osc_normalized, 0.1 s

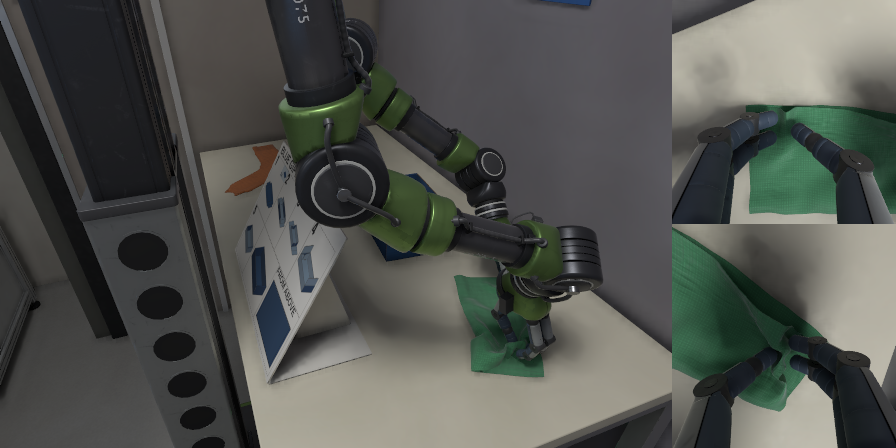R 446 -246 30, 13 -5 -99, 21 -97 8, 12, tips 0 -16 145, 12 13 146, -12 13 146. L 536 -94 34, 33 -16 -93, -45 -89 0, 13, tips 0 16 145, 12 -15 147, -12 -14 146. Base. Camera 0 -667 625, 23 81 -53, 95 -30 -4

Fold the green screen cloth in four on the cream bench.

[0.005, -0.011, 0.000, 0.000, 0.000, 0.000, 0.29, 0.000, 0.008, 0.004, 0.000, 0.000, 0.000, 0.000, 0.014, 0.003, 0.000, 0.009, 0.000, 0.000, 0.000, 0.000, 0.28, 0.000, 0.000, 0.000, 0.000, 0.000, 0.000, 0.000, 0.000, 0.000, 0.000, 0.000, 0.000]
